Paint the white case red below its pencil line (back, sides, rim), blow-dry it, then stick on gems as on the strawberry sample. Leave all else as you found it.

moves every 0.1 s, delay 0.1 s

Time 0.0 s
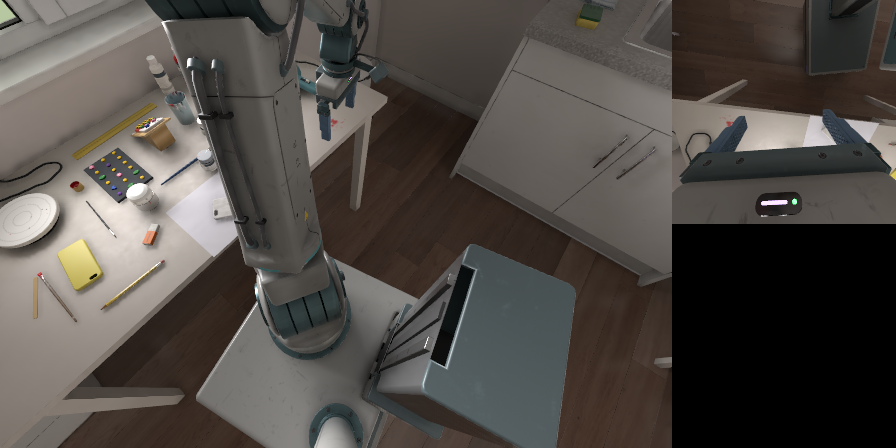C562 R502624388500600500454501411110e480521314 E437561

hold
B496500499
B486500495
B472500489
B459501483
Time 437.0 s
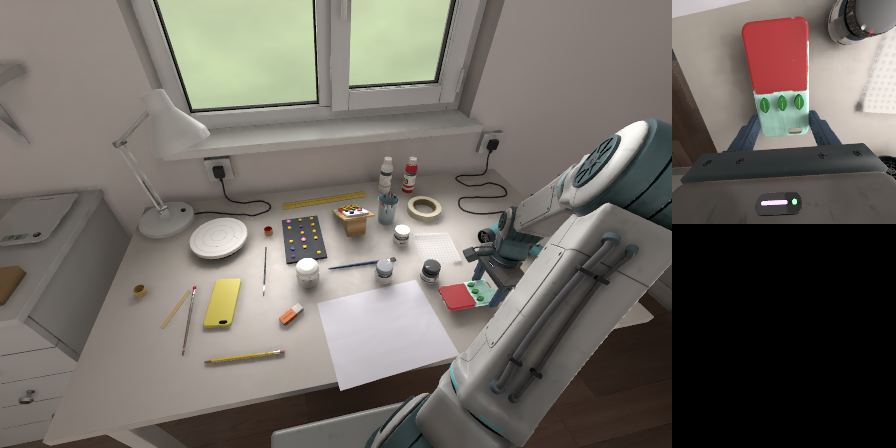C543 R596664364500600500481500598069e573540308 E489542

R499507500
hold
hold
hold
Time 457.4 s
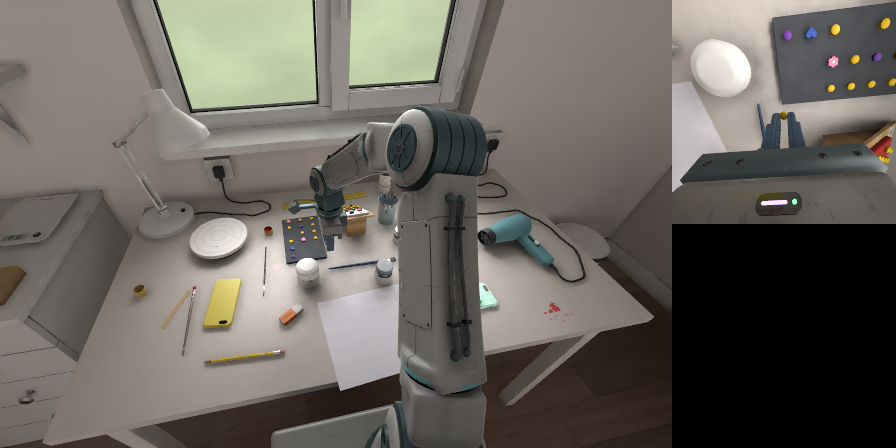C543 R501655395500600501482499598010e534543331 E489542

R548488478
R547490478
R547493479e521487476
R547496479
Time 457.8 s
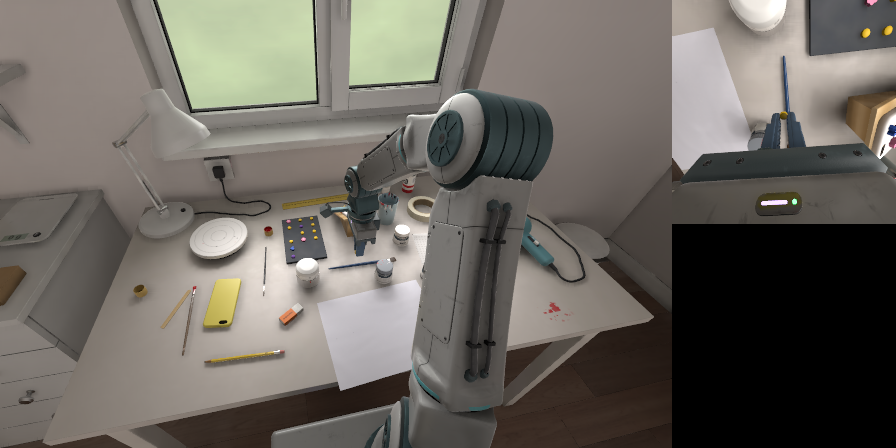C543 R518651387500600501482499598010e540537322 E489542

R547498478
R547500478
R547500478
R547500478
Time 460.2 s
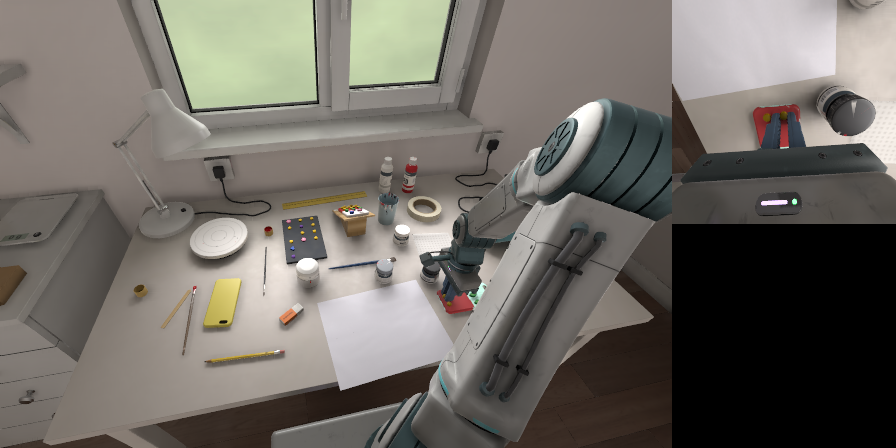C543 R572665362500600500482500598010e563536310 E489542

hold
R499503500500500500507
hold
R500502500500500500510
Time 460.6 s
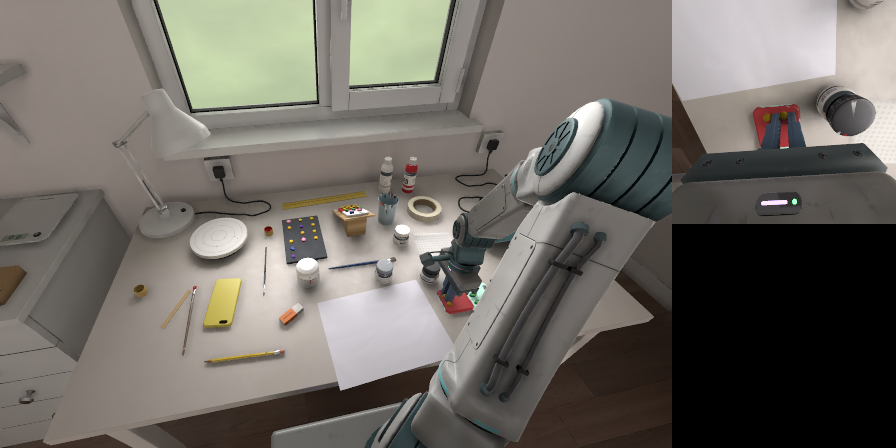C543 R572665362500600500482500598010e562536310 E489542

R500502500500500500504
hold
hold
hold
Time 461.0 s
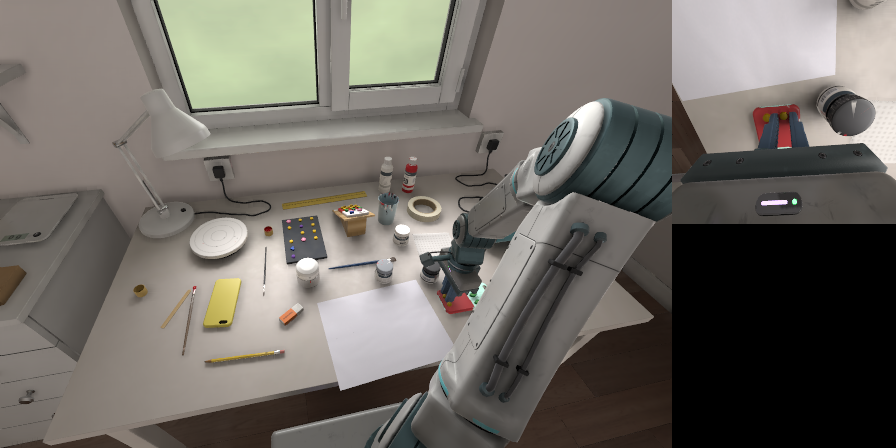C543 R572665362500600501482500598015e562536310 E489542

R500500501
R500497501
R500494500
R500493500
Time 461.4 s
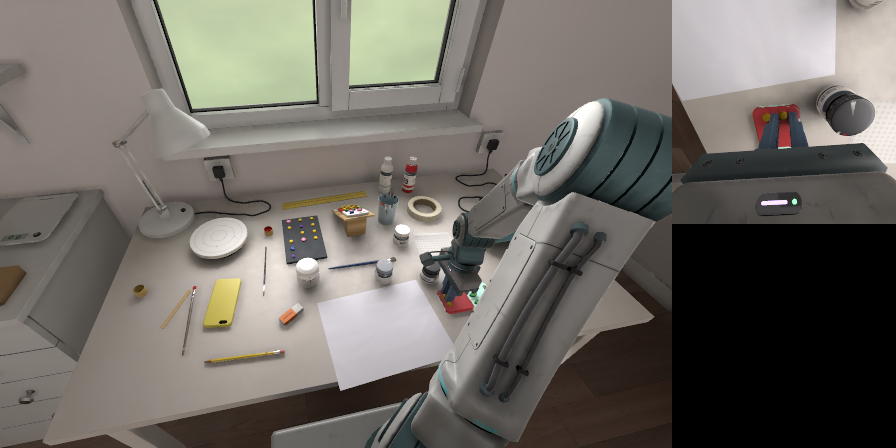C543 R572665362500600500482500598014e562536310 E489542

R500496500
hold
hold
R500500500500500501494
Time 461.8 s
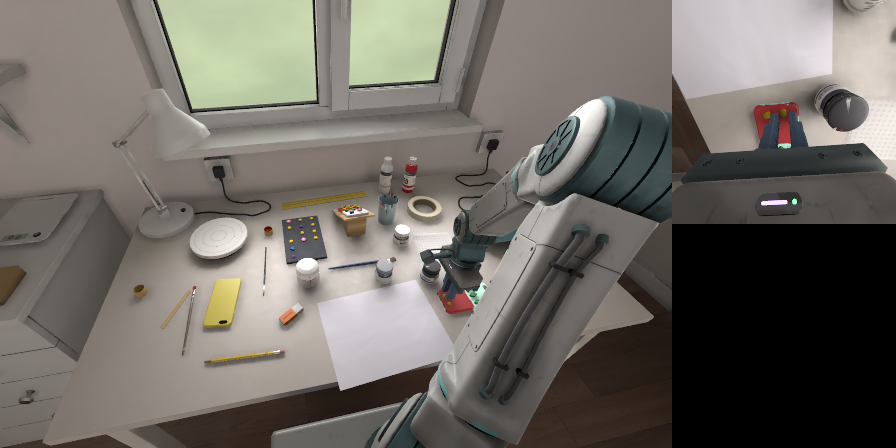C543 R572663362501600501482500598014e561535309 E489542

hold
hold
hold
R499501500500500500494
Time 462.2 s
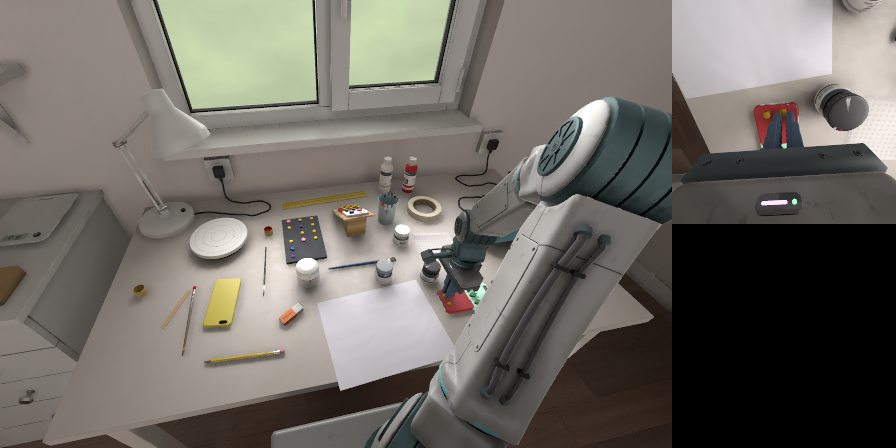C543 R572663362500600501482499598006e562535309 E489542

R500503500
R500504499
R500504499
hold
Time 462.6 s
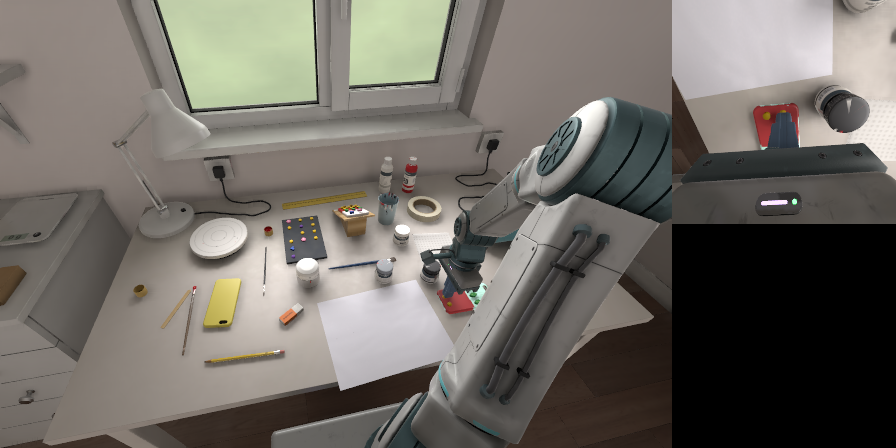C543 R572663363500600501481499598000e562535309 E489542

hold
R499499500
R497491501
R490479505
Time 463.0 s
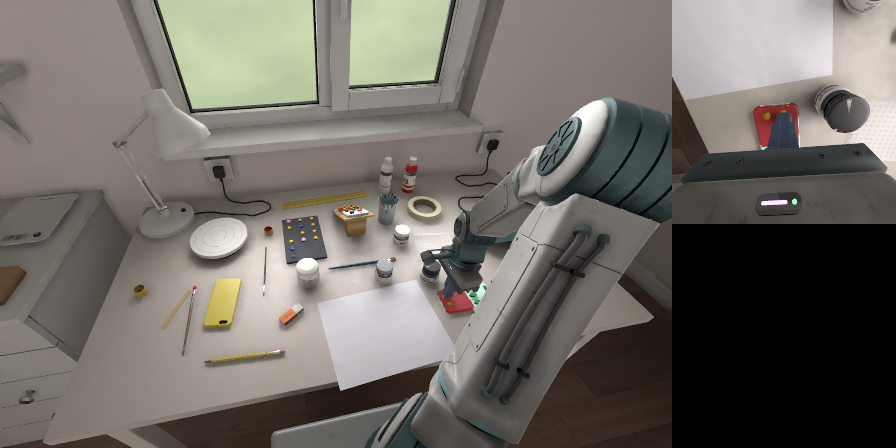C543 R572663362500600501482499598000e562535309 E489542

R481470509500500499510
R471471514500500499506
R463477518
R457487521500500500504e488499507
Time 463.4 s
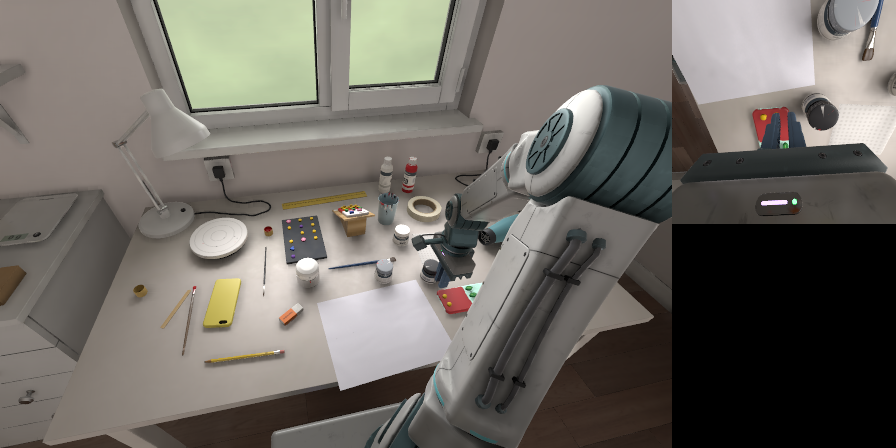C543 R564653366501600501482499598004e555531305 E489542

R452496522e490504514
R451500524
R451500524500500501504
R452500524
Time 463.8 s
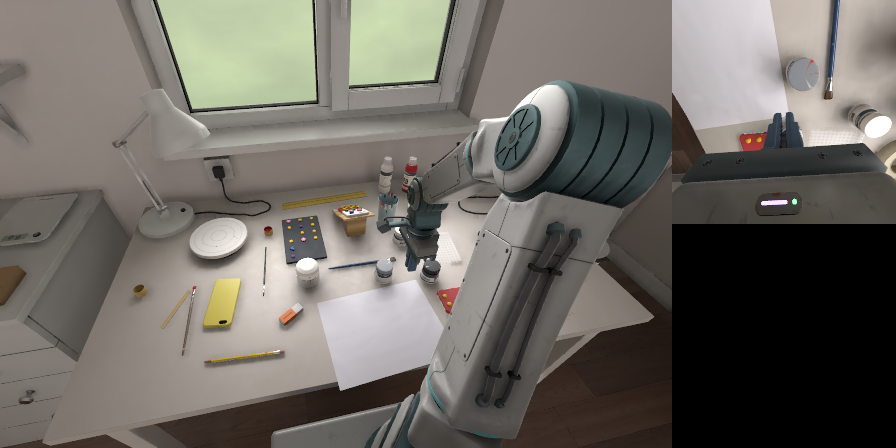C543 R545650375501600500482500598005e549532310 E489542

R452501523500500500500
R452501523
R453502523500500500503
R455504522
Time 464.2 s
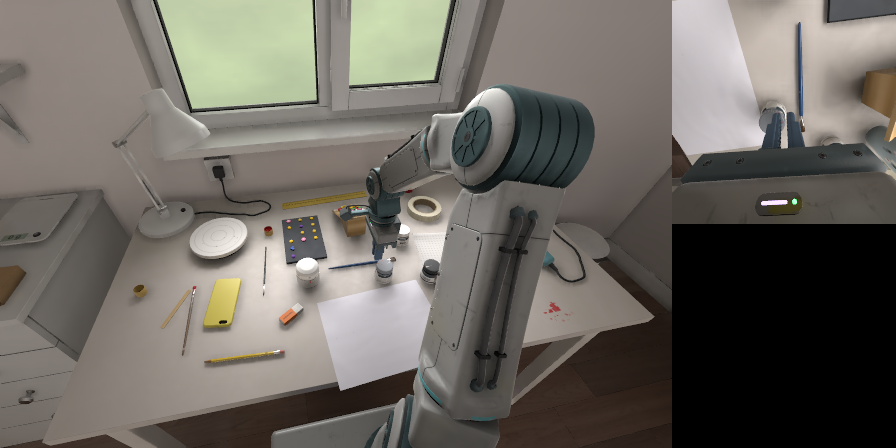C543 R523650386501600500482500598011e541537322 E489542

R455506521e485515524
R456507521e485516524
R457507521500500500504
R457507521
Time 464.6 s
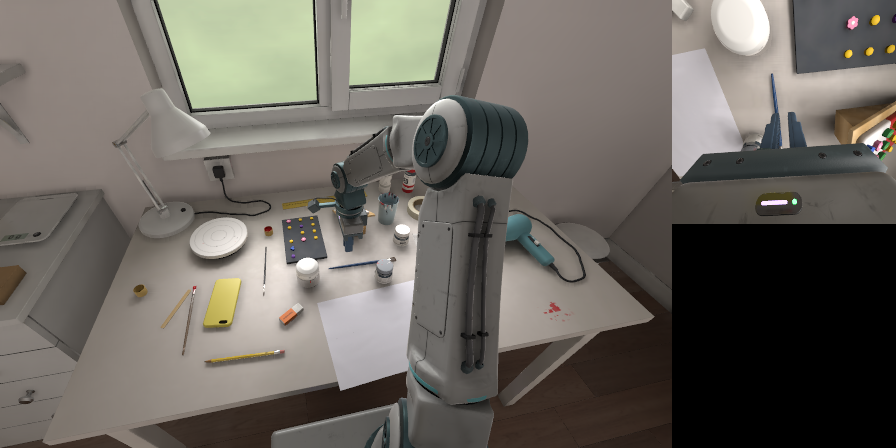C543 R506652394500600500482500598011e536542329 E489542

R457507521
R457507521
R457507521501500501503
R457507520
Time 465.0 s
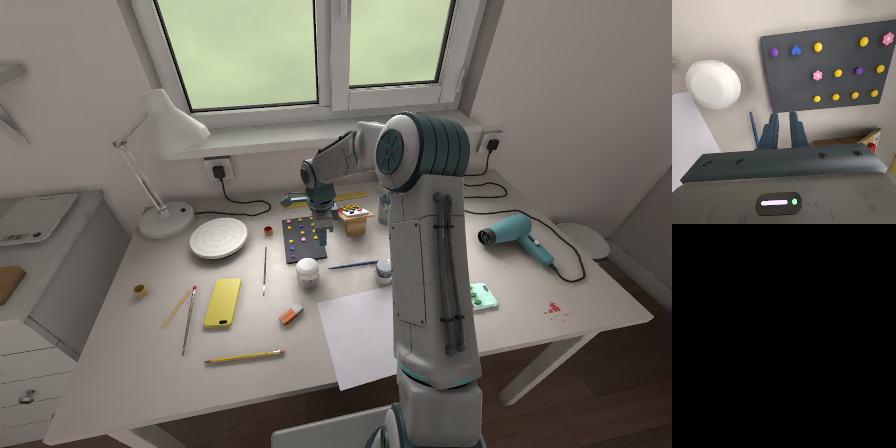C543 R488655403501600499482501598015e526550339 E489542

R460507519e477525518
R468506515e482521514
R478504511e487515509
R490501505
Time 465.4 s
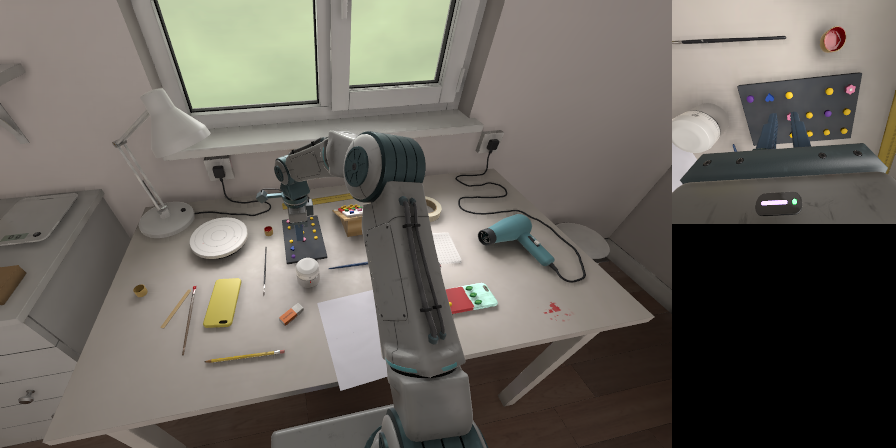C543 R472658411500600500482500598018e517560346 E489542

hold
hold
hold
hold
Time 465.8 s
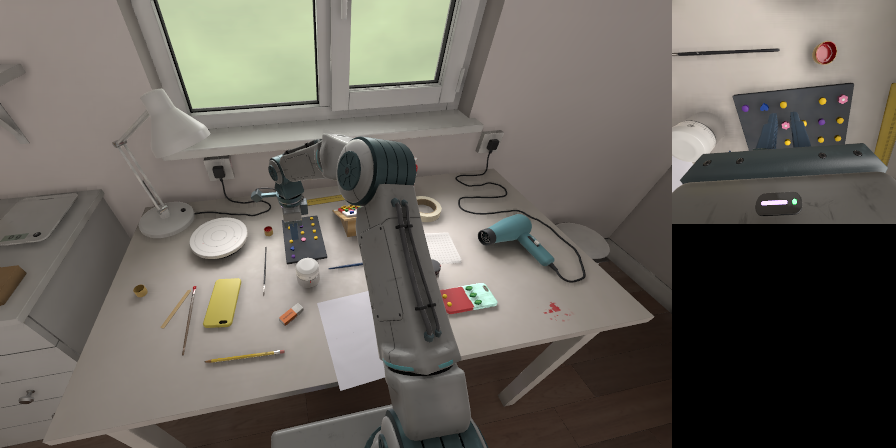C543 R469658412500600500482500598018e515561347 E489542

R498504500
R496508500
R496513499
R497514499
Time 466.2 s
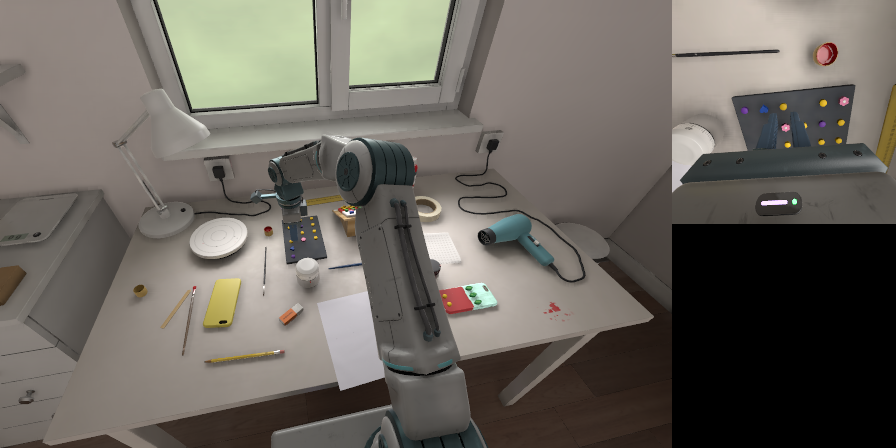C543 R468660412500600500482500598018e514562347 E489542

R498512499
R499507500
R500503500
hold
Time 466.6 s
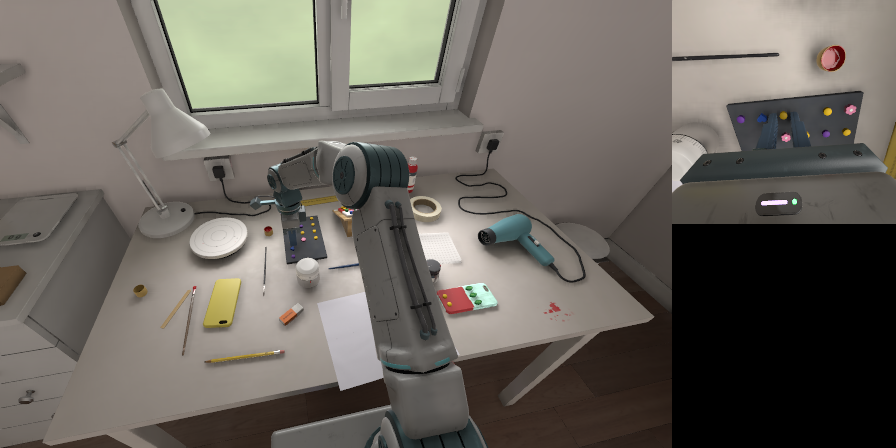C543 R467665412500600500482500598018e513565349 E489542

R500500500500500500492
hold
hold
R500500500500500500497
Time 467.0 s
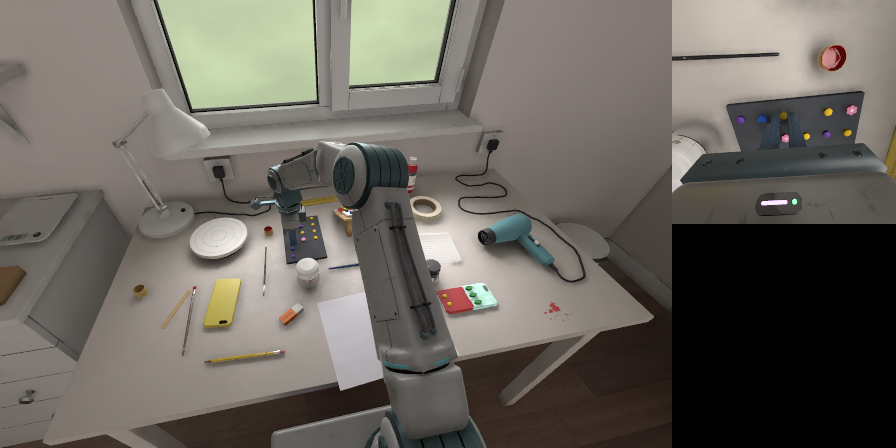C543 R467665412500600500482500598011e513565349 E489542

hold
hold
R500500500500500500495
hold
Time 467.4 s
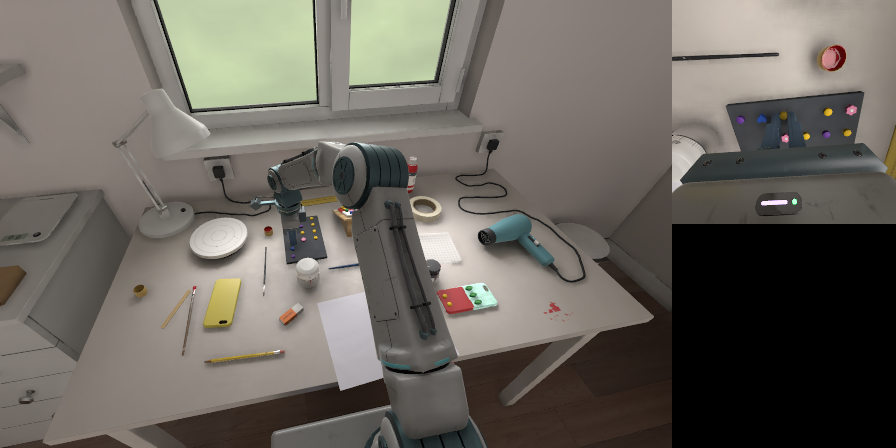C543 R467665412500600500482500598010e513565349 E489542

hold
hold
hold
hold
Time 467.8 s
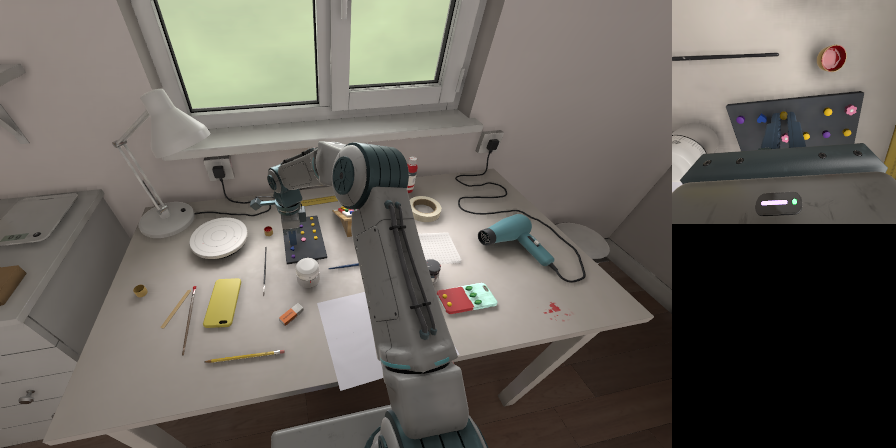C543 R467665412500600500482500598010e513565349 E489542

hold
R501495499
R504490498
R516485493
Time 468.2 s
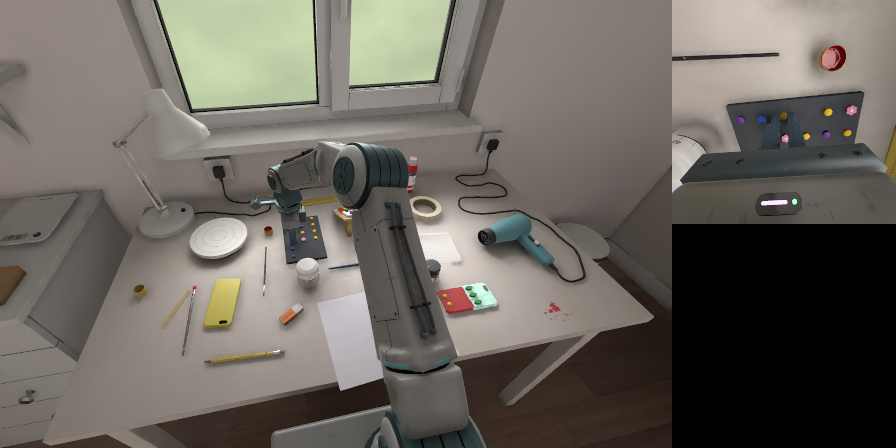C543 R467664412500600500482500598010e513564348 E489542

R529485486
R540485481
R546488478e530473481
R549490477e531475479
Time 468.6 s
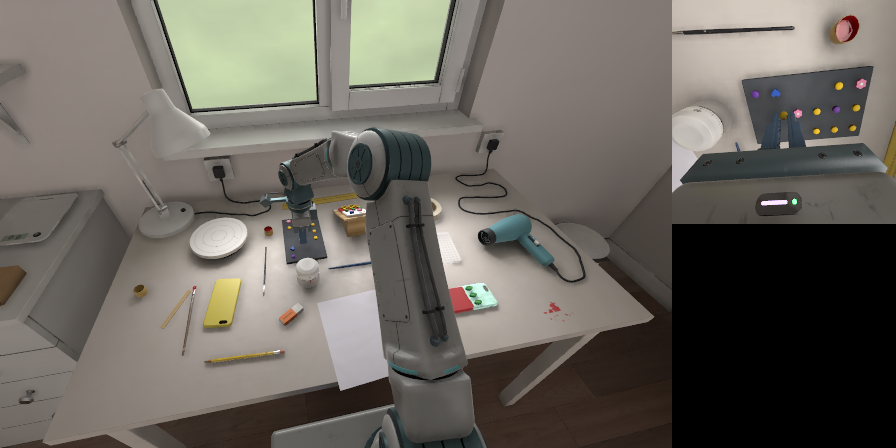C543 R478658407500600501482499598010e520555343 E489542

R549490477e529476478
R548490477e526477476
R549491477e524479475
R549491477e523481474
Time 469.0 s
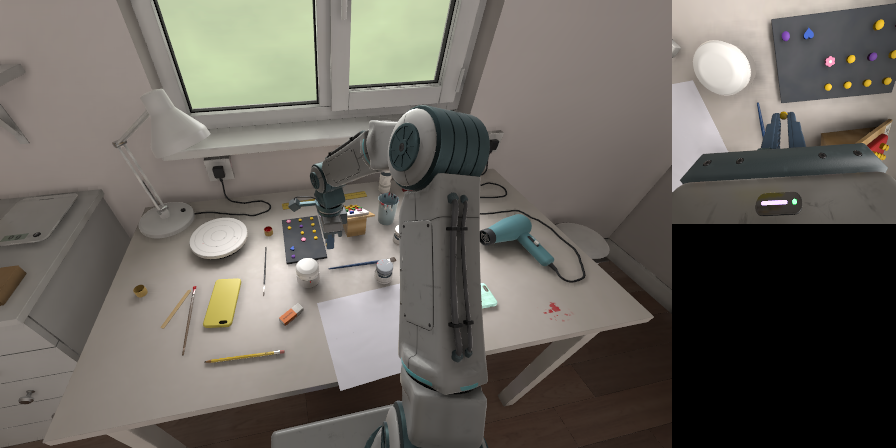C543 R498654397500600501482499598010e532545333 E489542

R548491477e521482473
R548492477e519484474
R549494477e518486475
R549496477e517488476
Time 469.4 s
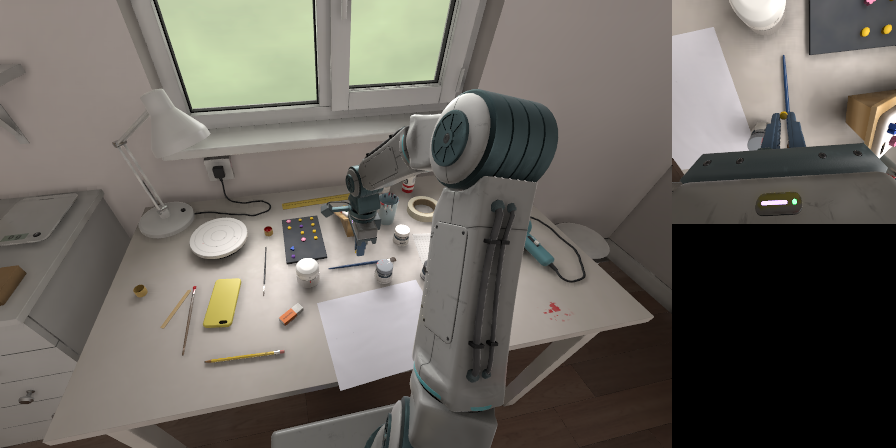C543 R519651387500600501482499598010e541537322 E489542

R549499477e516491478
R549500477
R549500477
R548500477
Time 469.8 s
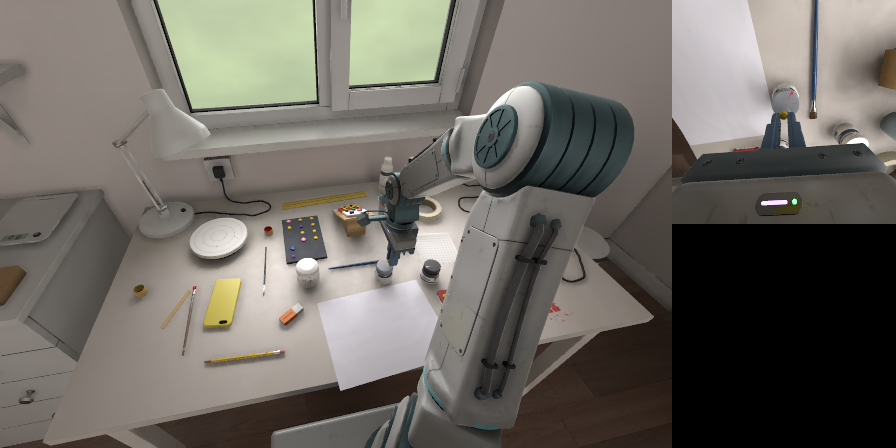C543 R539650378500600501482499598010e548533312 E489542

R548501477
R548505478
R547512478
R543521480
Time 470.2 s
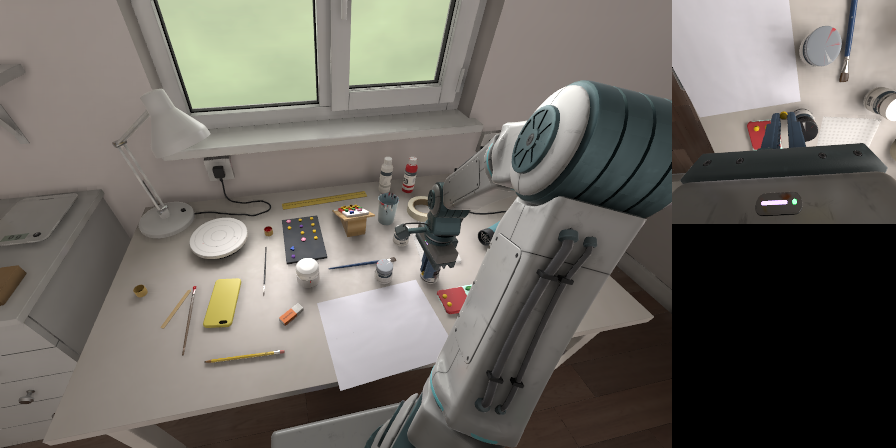C543 R562651367500600501482499598010e555531304 E489542

R538526482e525509503
R526523488
R514517493
R505508497
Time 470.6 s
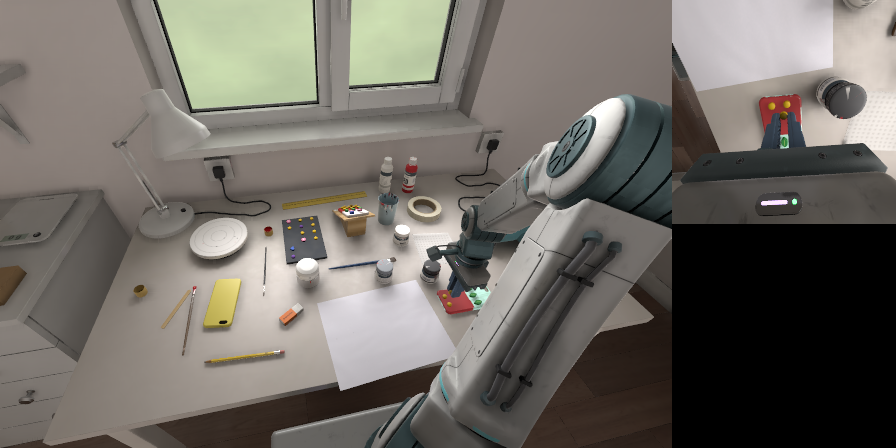C543 R575661360500600500482500598010e563535306 E489542

hold
R500500500
hold
hold
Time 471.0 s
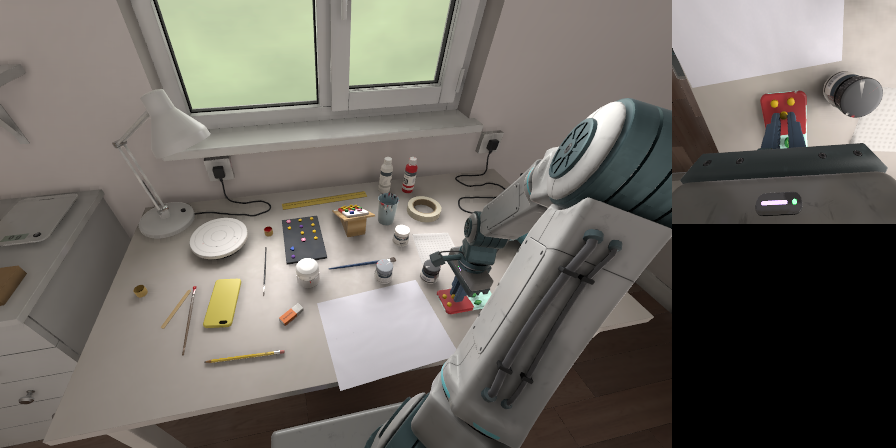C543 R576662360500600500482500598010e563535306 E489542

hold
R501502500
R501504501
R501507501
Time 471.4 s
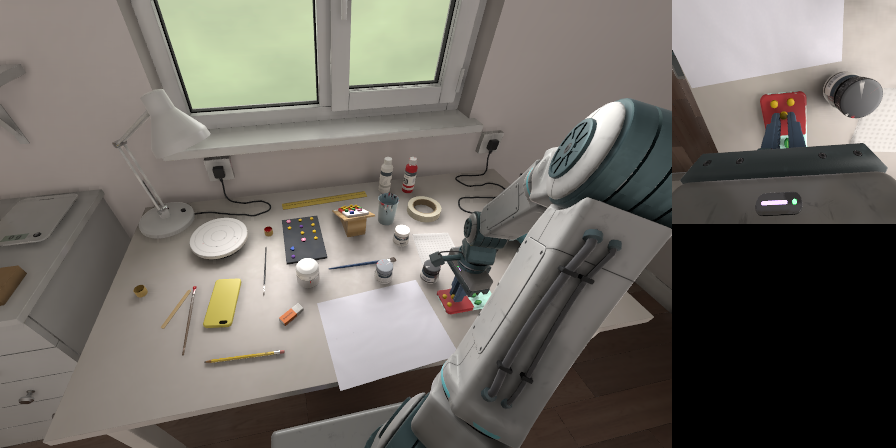C543 R576663360500600500482500598010e564535307 E489542

R501509500
R501508500
R500505500
hold
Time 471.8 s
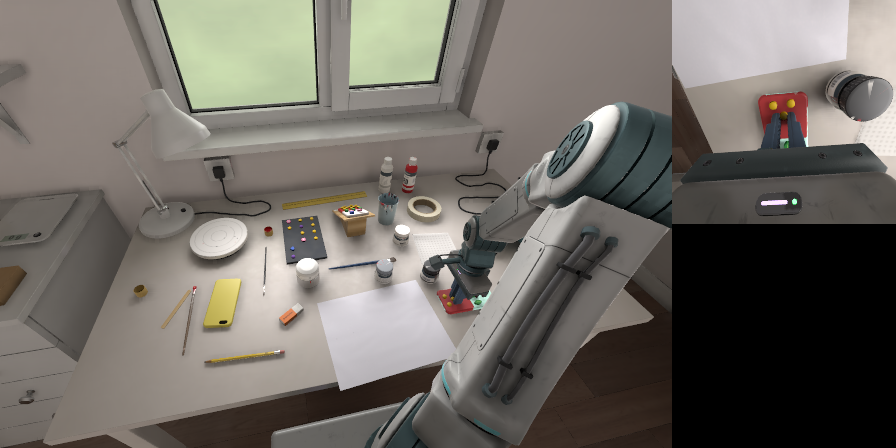C543 R577665360500600500482500598010e565536309 E489542

hold
R500503500
R500503500500500500507
R500502500
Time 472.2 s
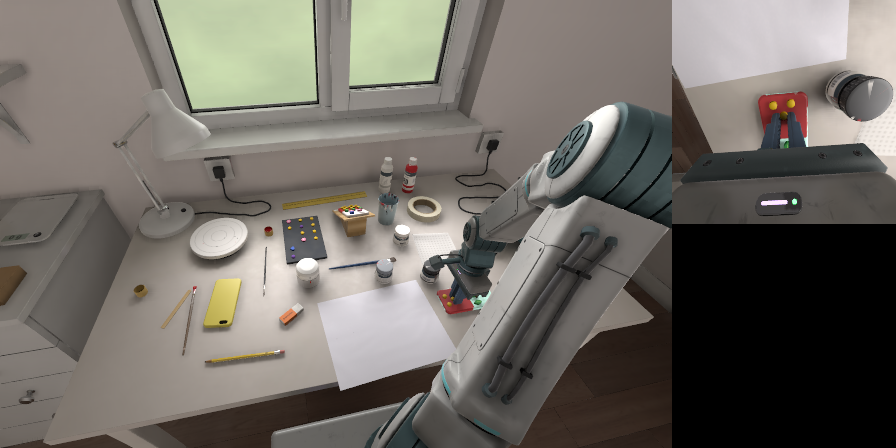C543 R577665360500600500482500598010e565536309 E489542

R500502500500500500510
R500502500500500500504
hold
hold
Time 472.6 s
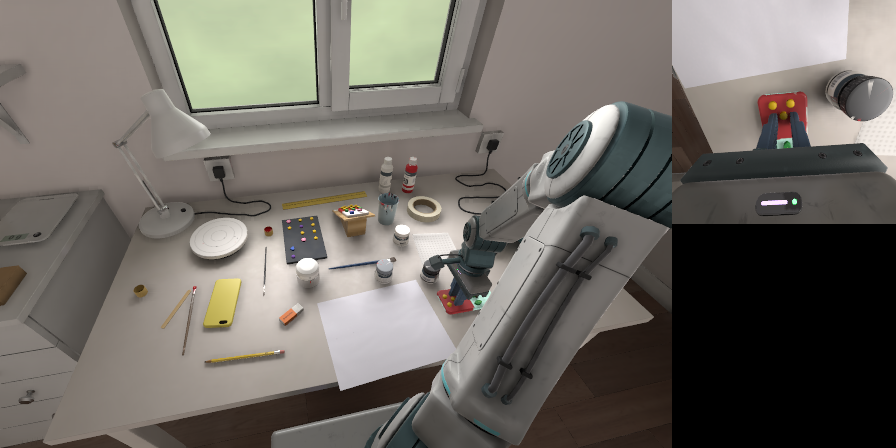C543 R577665360500600500482500598014e565536309 E489542

hold
hold
hold
R500500501
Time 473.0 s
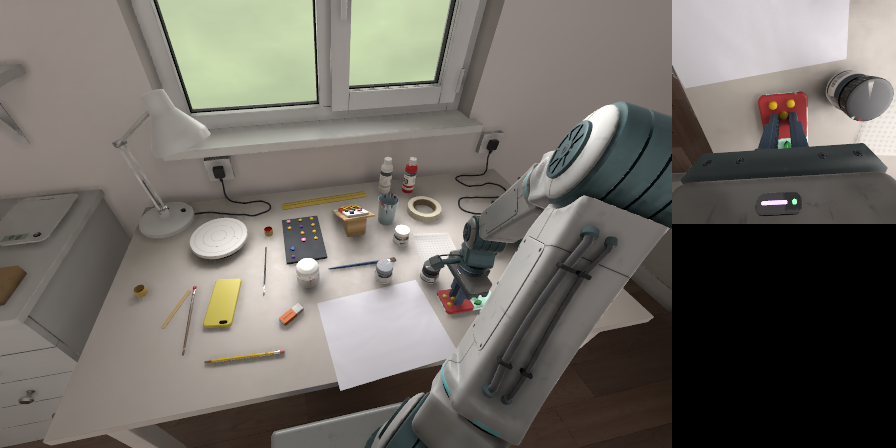C543 R577665360500600500482500598014e565536308 E489542

R500497501
R500494500
R500493500
R500495500
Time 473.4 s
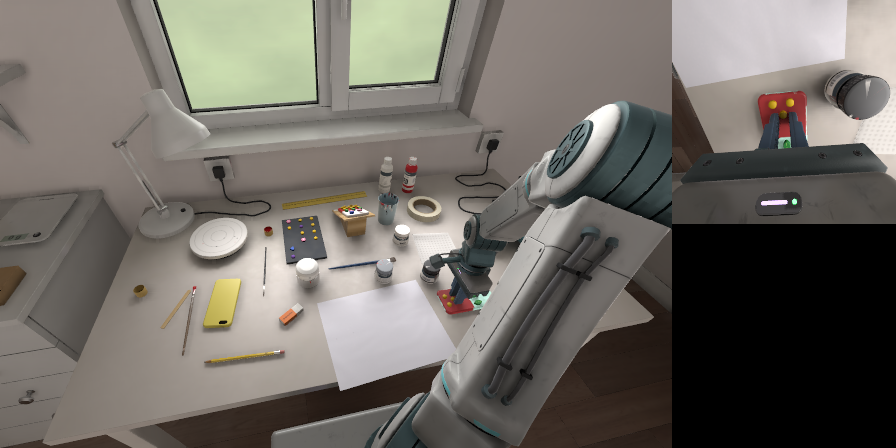C543 R577664360500600500482500598014e564536308 E489542

hold
hold
R500501500500500500494
hold
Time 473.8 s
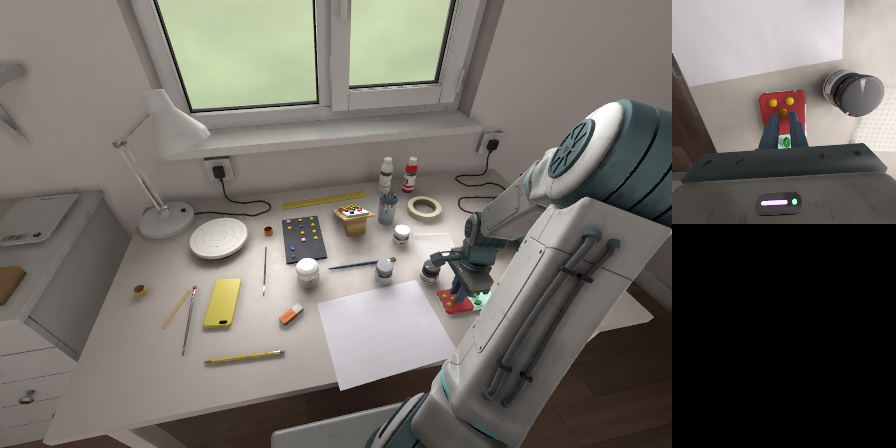C543 R577663360500600500482500598014e564535307 E489542

hold
hold
R500500500500500500494
R500502500
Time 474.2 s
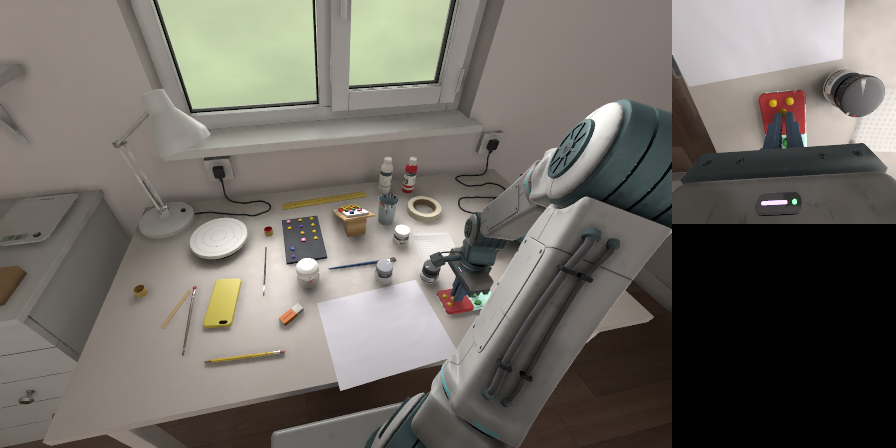C543 R577663360500600500482500598000e564535307 E489542

R500504500
R500504499
R500504500
hold
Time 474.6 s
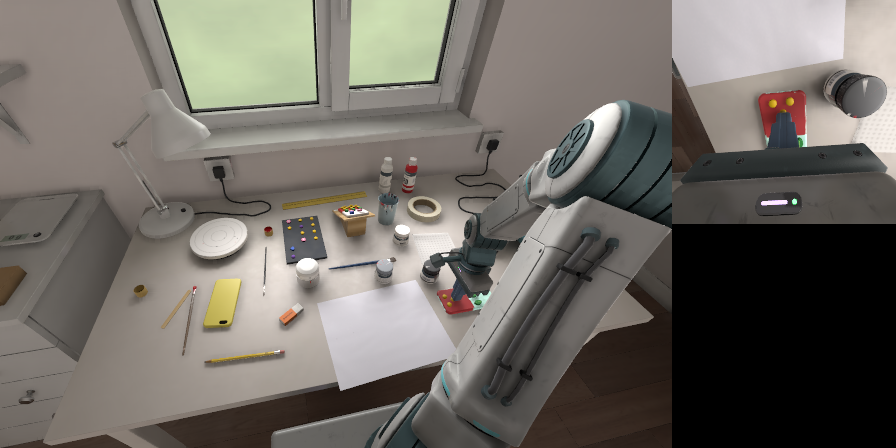C543 R577664360500600501482499598000e564535308 E489542

hold
R499498500
R496492501
R489480506
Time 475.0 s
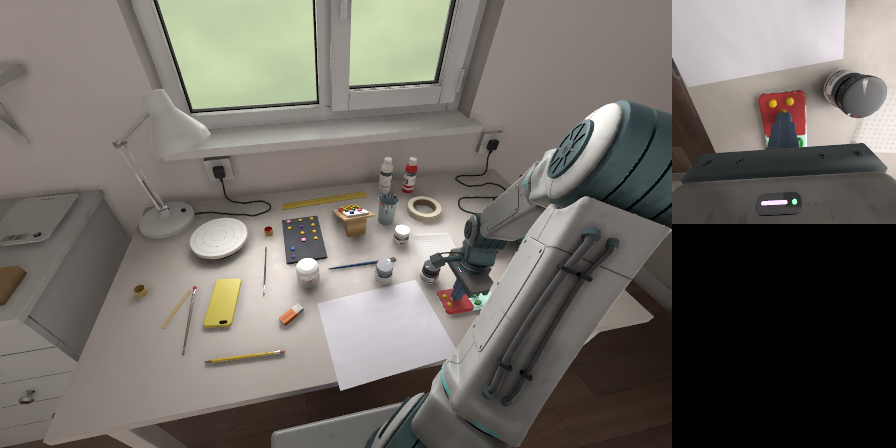C543 R577663360500600500482500598000e563535307 E489542

R480472512500500500510
R472470518500500500506
R466473522500500500497
R462480524e486498504
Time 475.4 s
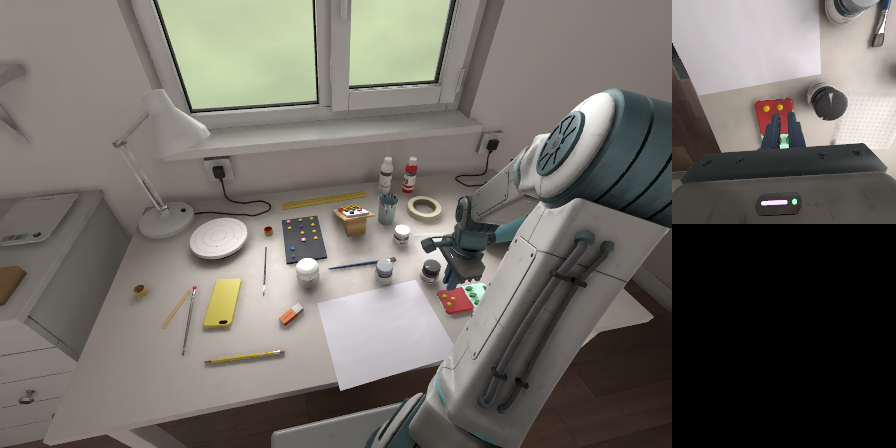C543 R569653365500600501482499598006e557532304 E489542

R459486526500500500506e489501509
R458490526e490503514
R457491527e489504516
R458491527
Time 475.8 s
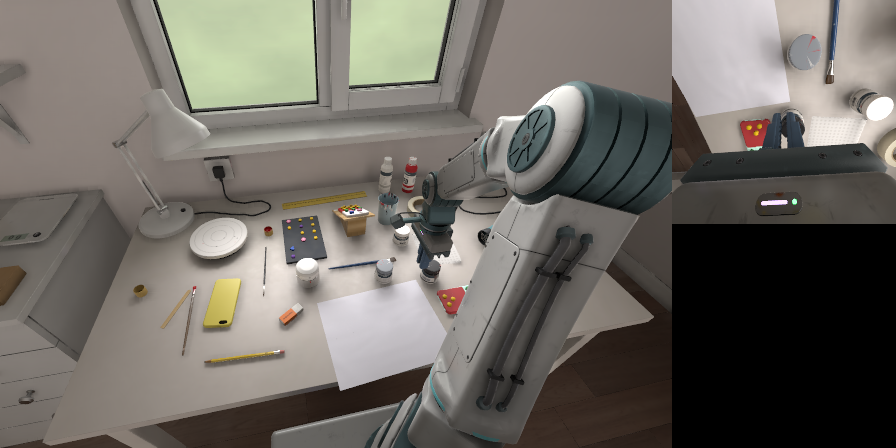C543 R553647375500600500482500598007e552531308 E489542

R458491526500500500503
R457491526
R457491527
R458491527
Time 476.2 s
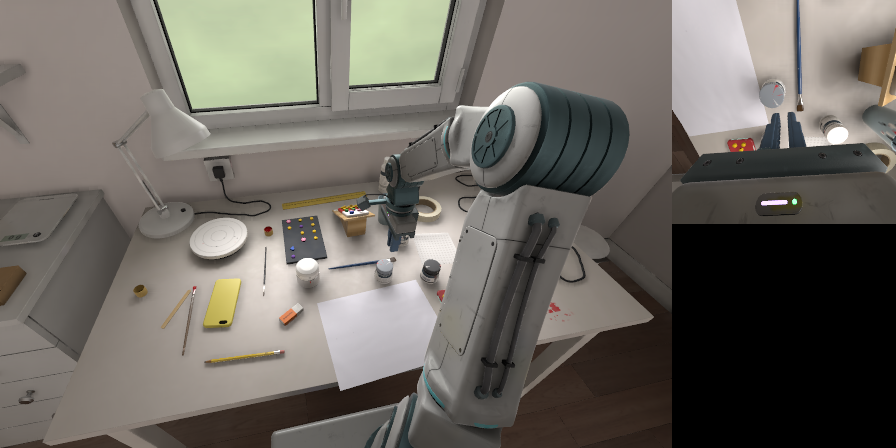C543 R535643386501600500482500598010e546534315 E489542

R458491526500500500504
R457491526
R458493526e487515523
R460498526
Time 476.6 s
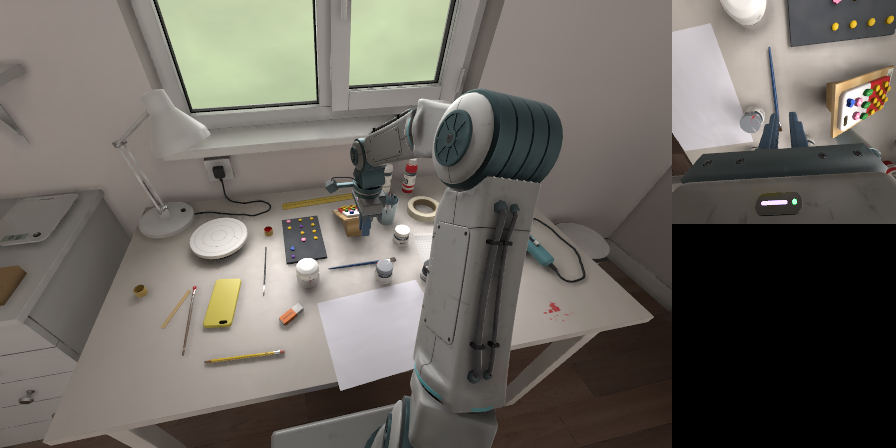C543 R517639398501600500482500598014e540538324 E489542

R461506525500500501503
R464519522
R468531520
R472537518501500500500
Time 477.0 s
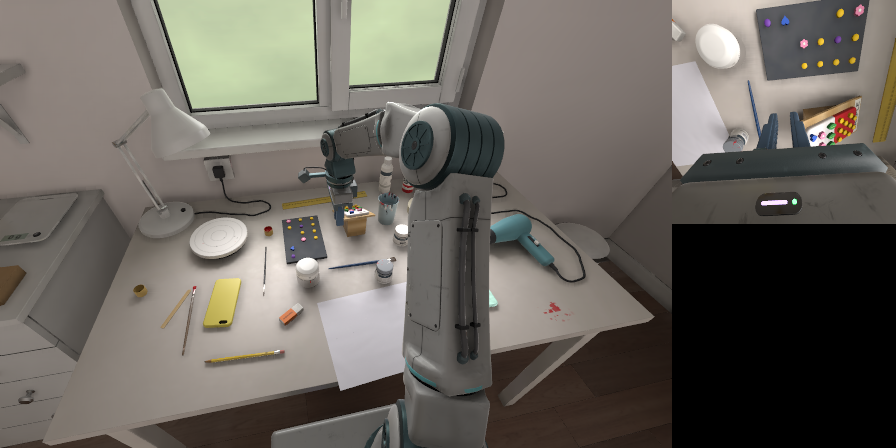C543 R499643409500600499482501598017e532549338 E489542

R473537517
R479529513
R486520509
R494510504
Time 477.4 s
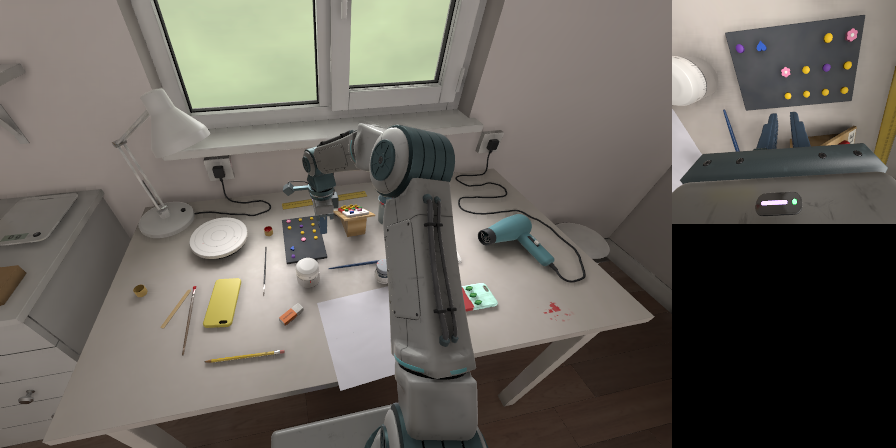C543 R490656415500600500482500598017e526557345 E489542

hold
hold
hold
hold
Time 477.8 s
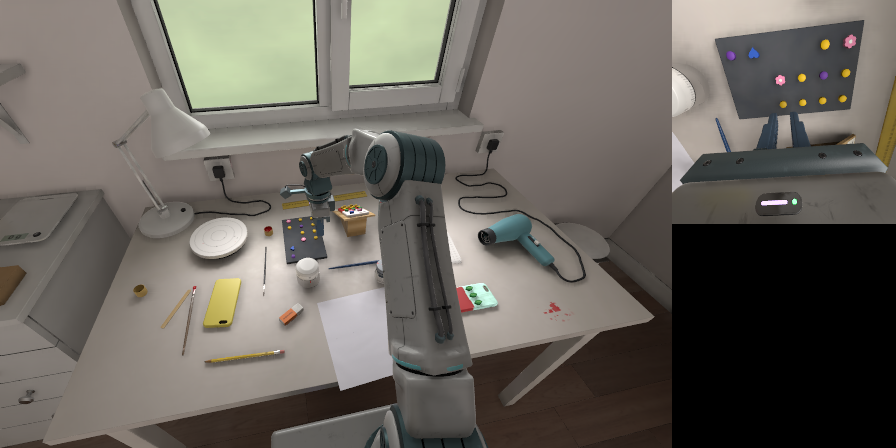C543 R488658416500600500482500598017e525559347 E489542

R498504500
R496508499
R495513499e500507505
R496514499
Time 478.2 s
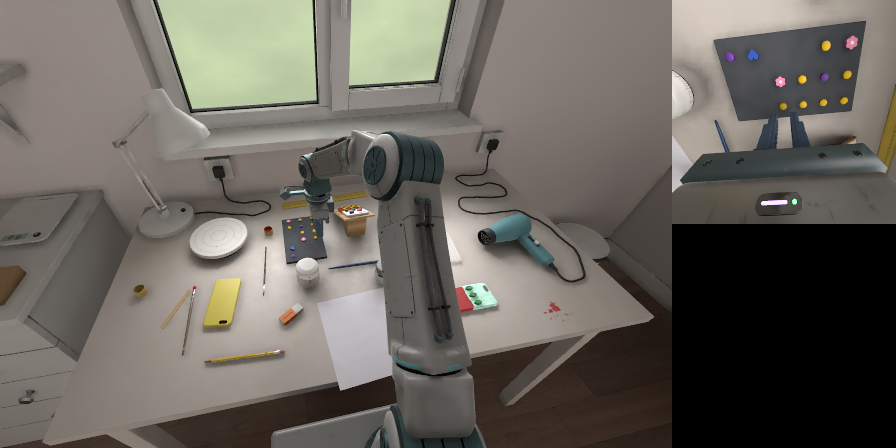C543 R487660416500600500482500598017e524560347 E489542

R498512499
R499507499
hold
hold
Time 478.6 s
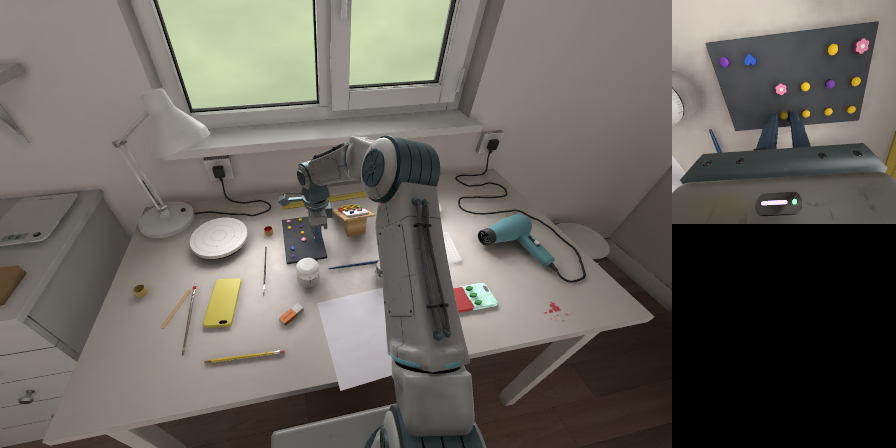C543 R486665415500600500482500598017e524562349 E489542

R500500500500500500493
hold
R500500500
R500500500500500500497
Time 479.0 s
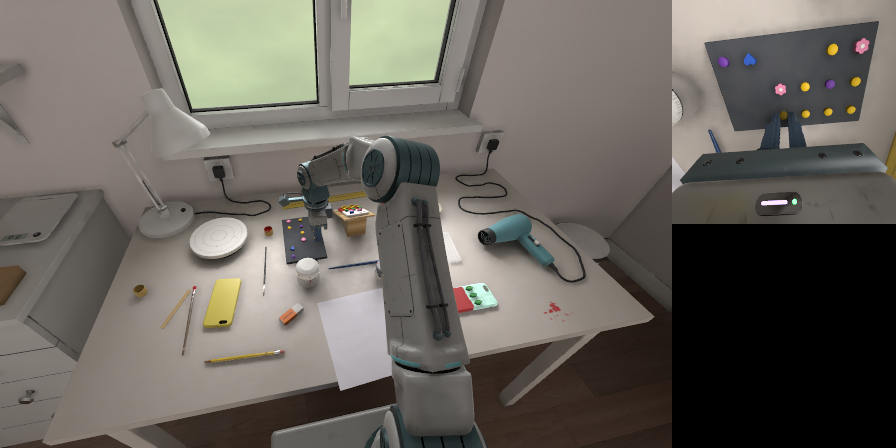C543 R486665415500600500482500598011e524562349 E489542

hold
hold
R500500500500500500495
hold
